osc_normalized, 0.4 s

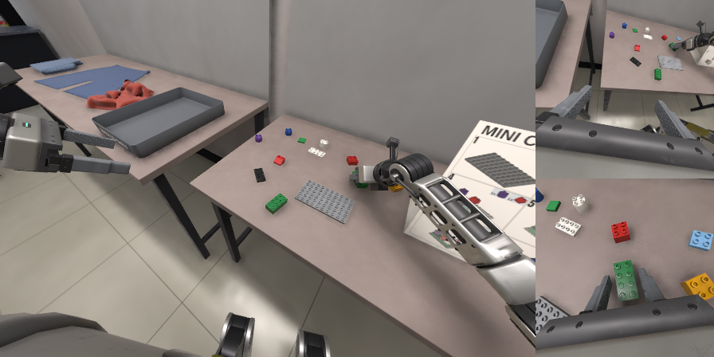R 596 -213 22, 63 12 -76, 19 -98 0, 48. L 343 368 231, 60 -47 -65, -58 -81 6, 110. Base. Camera 119 15 456, 68 13 -72, 19 -98 0

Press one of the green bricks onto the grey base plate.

[0.001, -0.001, -0.002, -0.002, 0.013, 0.000, 0.85, 0.000, 0.000, 0.000, 0.000, 0.000, 0.000, -1.00, 0.000, 0.000, 0.000]
